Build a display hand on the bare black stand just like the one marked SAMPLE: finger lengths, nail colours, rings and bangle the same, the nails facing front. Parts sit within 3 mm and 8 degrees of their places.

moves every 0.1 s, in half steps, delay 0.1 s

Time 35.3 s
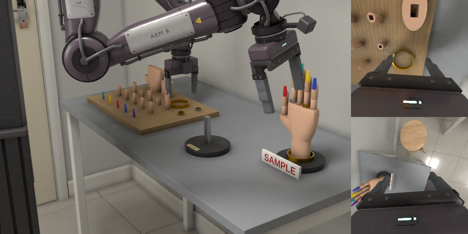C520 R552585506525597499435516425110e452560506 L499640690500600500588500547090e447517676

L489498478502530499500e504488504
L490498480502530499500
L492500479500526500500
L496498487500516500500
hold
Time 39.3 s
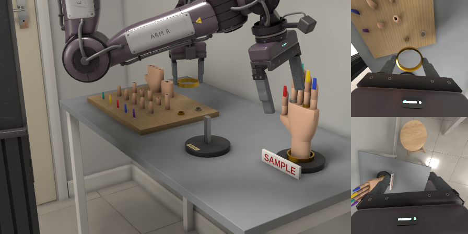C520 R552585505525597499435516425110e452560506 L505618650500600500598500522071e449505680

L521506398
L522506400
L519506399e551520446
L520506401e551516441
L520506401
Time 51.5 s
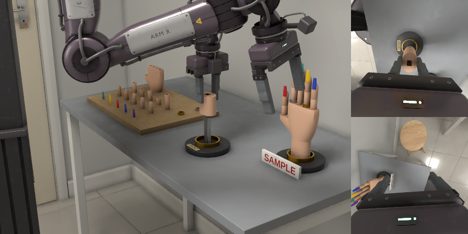C520 R552585505525597500435516425110e452560506 L517615599500600500585500553039e474515651

hold
hold
L497500499
L497504499500502500500
L498508501
L498508501
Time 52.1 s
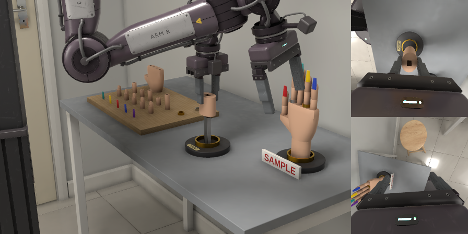C520 R552585505525597500435516425110e452560506 L517616599500600500585500553039e474516651

L497508499
L496510500
L496508502
L498506501
L498502501
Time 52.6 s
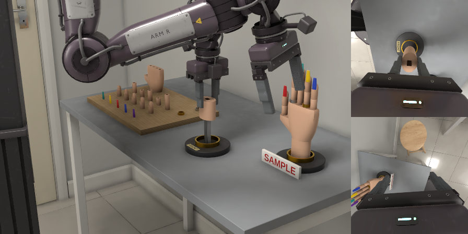C520 R552585505525597500435516425110e452560506 L517619599500600500585500553039e474517650

hold
hold
L498514501
L498534501
L498550501
L498558501e502522472
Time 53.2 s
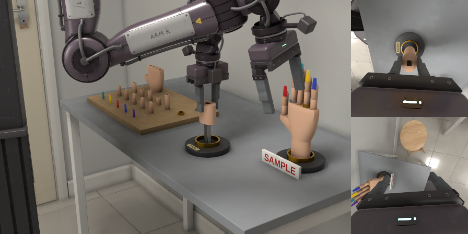C520 R552585505525597500435516425110e452560506 L517623599500600500585500553039e473519648

L498562501e500522469
L498558501
L498536501
L498514501499500498513
hold
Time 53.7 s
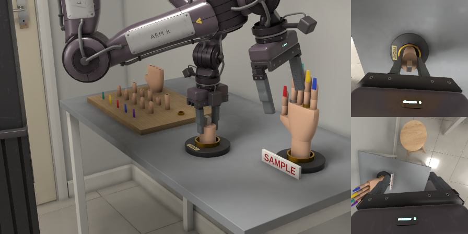C520 R552585505525597500435516425110e452560506 L517638599500600500585500553039e473525641

hold
hold
hold
hold
hold
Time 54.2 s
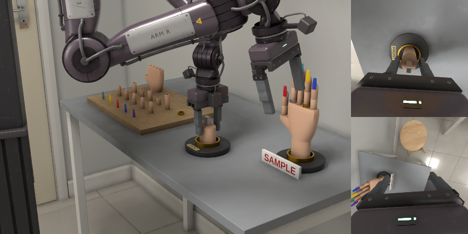C520 R552586505525597500435516425110e452560506 L517639599500600500585500553052e473525641

hold
hold
hold
L498474501
L496448504
L492438520
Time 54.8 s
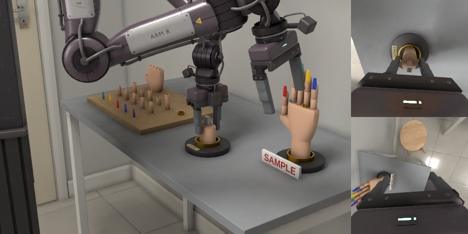C520 R552585505525597500435516425110e452560507 L517635599500600500585500553052e473523645

L484440539501500502503
L475454568
L469472591500500500500e466470575
L465486602e458470574
L464490604
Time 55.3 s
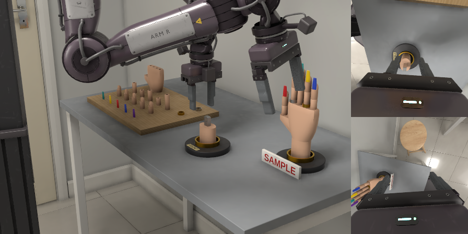C520 R552586505525597500435516425110e452560507 L512623613500600500585500553052e467516659

L464492603
L465492602
L467494601
L465494602e449476541
L465492602e453470536
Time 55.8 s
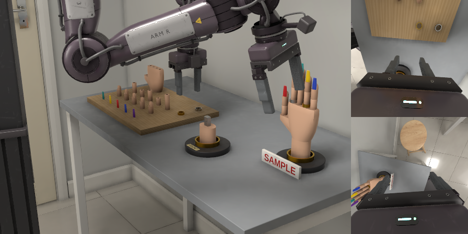C520 R552585505525597500435516425110e452560506 L503621642500600500585500553055e452510676

L465492602
L465492602
L465492600
L467492601
L467492601
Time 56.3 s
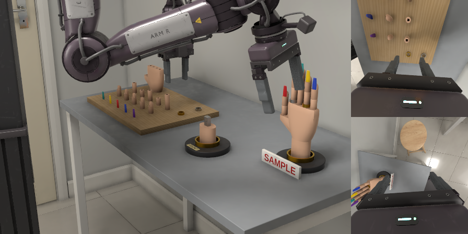C520 R552585506525597500435516425110e452560507 L493619673500600500585500553055e435502686

L465490602
L466490599
L466490599e487488506
L466492599e495490503
L467494601
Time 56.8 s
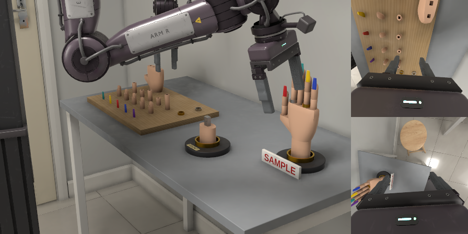C520 R552585506525597499435516425110e452560506 L485617699500600500585500553055e429499689

L465498597
L467506592
L470514584
L479518562
L488518535
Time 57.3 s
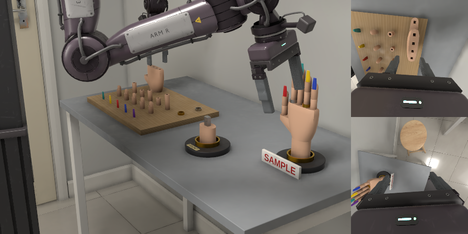C520 R552585506525597499435516425110e452560507 L476619726500600500585500553055e431502687

L494510514
hold
hold
hold
hold
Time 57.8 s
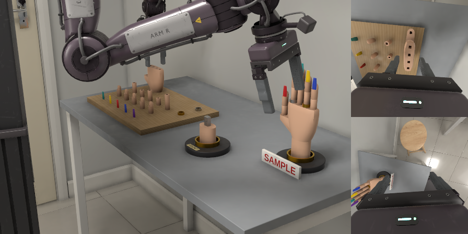C520 R552585505525597499435516425110e452560507 L475622731500600500585500553055e435506686

hold
L499498494
hold
hold
L498496496
hold
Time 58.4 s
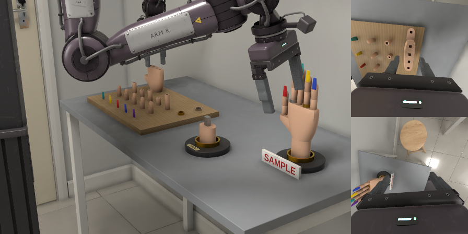C520 R552585506525597499435516425110e452560507 L475622731500600500585500553055e434505686

hold
L498528496
L496556497
L498546496
L498518496
L496502497
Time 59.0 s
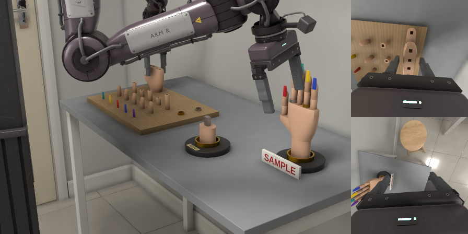C520 R552585506525597499435516425110e452560507 L475631731500600500585500553055e440514681

hold
hold
L498498496500500500460
L500498496500500500460
L500496496500500500460
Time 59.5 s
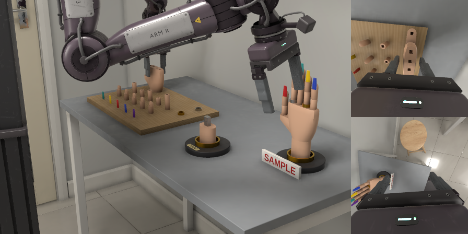C520 R552585506525597499435516425110e452560507 L475631731500600500585500553055e440514681

hold
L496496497500500500460
L496496497502500499465
hold
L498498496500500500500
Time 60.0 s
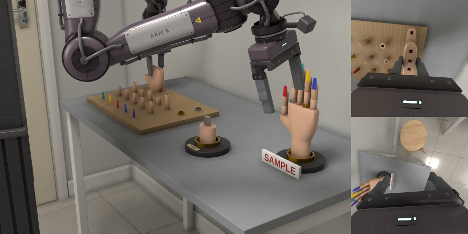C520 R552585506525597499435516425110e452560507 L475631731500600500585500553035e440514681

hold
hold
hold
hold
L498476496
L500454491
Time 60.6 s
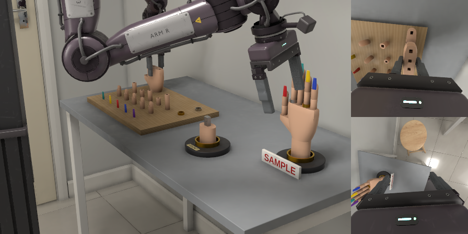C520 R552585506525597499435516425110e452560507 L475631731500600500585500553035e440514681

L506444471
L515448439e462446528
L523458415e472460520
L529472401e483476511
L532480397
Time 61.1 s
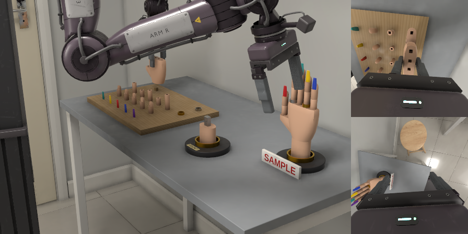C520 R551585506525597499435516425110e452560507 L479619717500600501585500553035e428500689

L531482400
L530482398
L532482397
L530482398
L530482398e534502492
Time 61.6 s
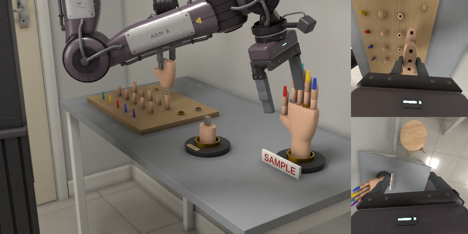C520 R552585506525597499435516425110e452560506 L487615692500600500585500553035e428499689

L530482398
L533482399
L528484399
L530482398
L530482398e559508475
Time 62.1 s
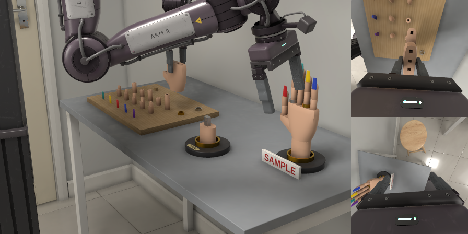C520 R552585506525597499435516425110e452560506 L496611664500600500585500553035e438501686

L530484398
L531486400
L530488398
L528490399
L530492398
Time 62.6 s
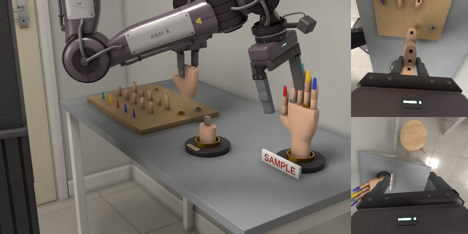C520 R552585505525597499435516425110e452560506 L505608636500600500585500553035e453504678

L531496400e566514439
L531498400e563512433
L529500405e557516430
L525504414e547516432
L519504435e533512446
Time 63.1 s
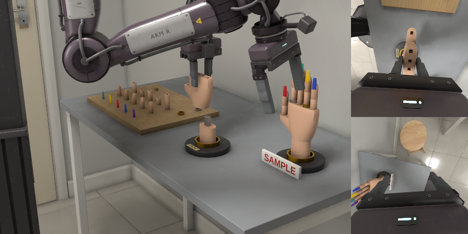C520 R552585505525597500435516425110e452560506 L514607609500600500585500553035e470509661

L511502459e520508463
L502500481e509504482
Le504500494
hold
hold
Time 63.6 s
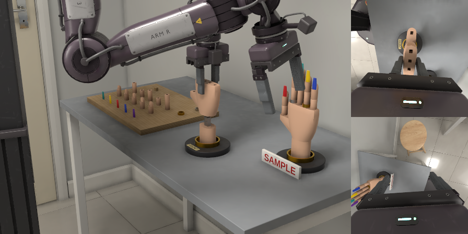C520 R552585505525597500435516425110e452560506 L517609598500600500585500553035e475511652

hold
hold
hold
L497496504
hold
hold
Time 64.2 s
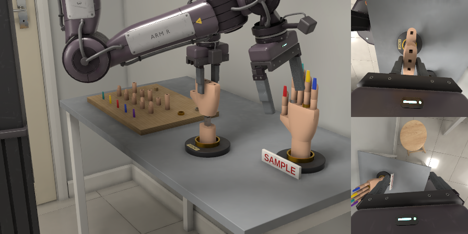C520 R552585505525597500435516425110e452560506 L517608599500600500585500553035e475511653

hold
L498500501
L497504499
L497506499
L498508501
L496508502
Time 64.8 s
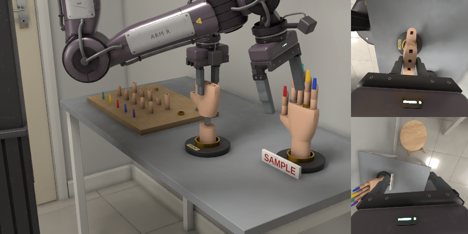C520 R552585505525597500435516425110e452560506 L517610599500600500585500553035e475512652

L496508502
L498506501
L498504501
L498502501
hold
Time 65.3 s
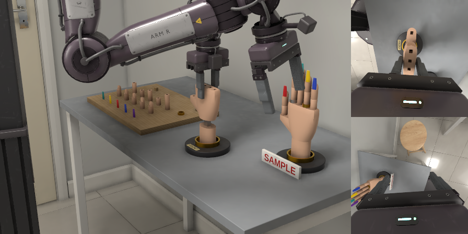C520 R552585505525597500435516425110e452560506 L517612599500600500585500553035e475513651

hold
hold
L498518501
L498534501
L496526502
L498510501500498500513
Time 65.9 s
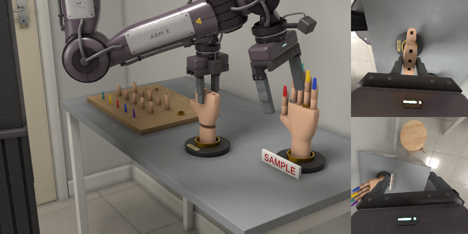C520 R552585505525597500435516425110e452560506 L517617599500600500585500553035e475515650

hold
hold
hold
hold
hold
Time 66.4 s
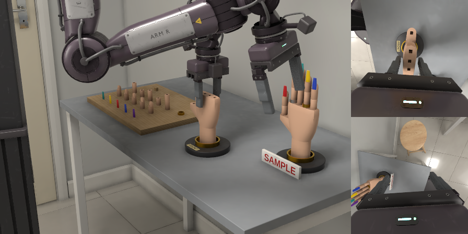C520 R552585505525597500435516425110e452560506 L517618599500600500584500554048e475515650

hold
hold
hold
hold
L498476501
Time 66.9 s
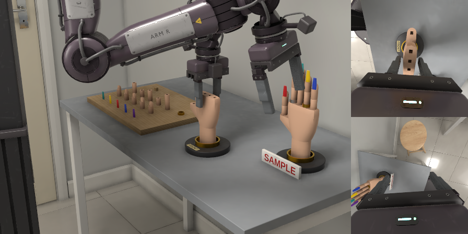C520 R552585505525597500435516425110e452560506 L517618599500600500584500554048e475515650

L496448502
L496426504
L492418511500502500483e504450527
L481436538e492450542
L468462567500500500500
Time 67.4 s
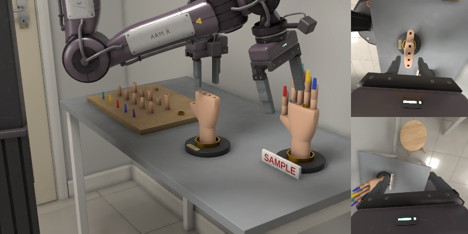C520 R552585505525597500435516425110e452560507 L515601603500600500585500553048e474505658

L458488587
L456506595
L456520595
L457524593
L457528593e438492546
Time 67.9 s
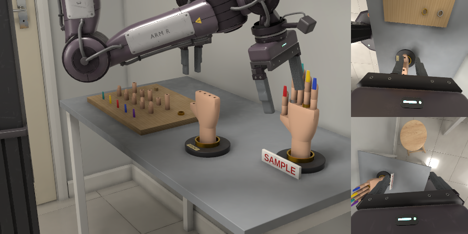C520 R552585505525597500435516425110e452560507 L504602628500600500584500554031e457503676

L457530590e440488541
L459532589
L459538589
L459540589
L460542587
